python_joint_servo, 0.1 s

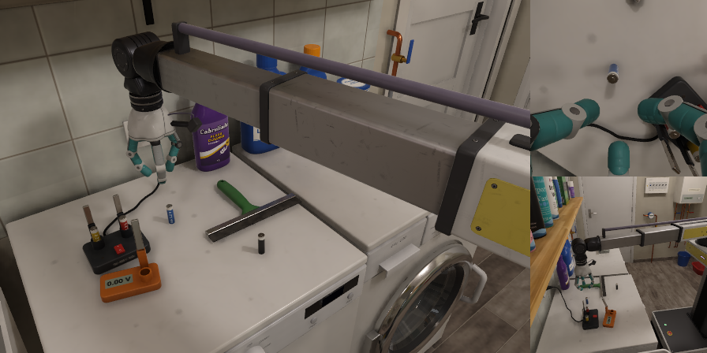R joints -12 221 208 0 -90 -93, 901 174 146, 0 0 -100, -26 97 0, 35, tips 0 -25 146, 22 13 146, -22 13 146. Torso joints 762. Camera 185 419 613, 67 -49 -55, -59 -81 0
arm.servo_j([-0.202, 0.221, 0.208, 0.000, -1.569, -1.631])
arm.gripper.move(0.035)
arm.move_thumb(0.000, -0.025, 0.146)
arm.move_index(0.022, 0.013, 0.146)
arm.move_middle(-0.022, 0.013, 0.146)
torso.move(0.762)

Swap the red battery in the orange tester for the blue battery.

arm.servo_j([-0.191, 0.221, 0.208, -0.004, -1.575, -1.616])
torso.move(0.764)
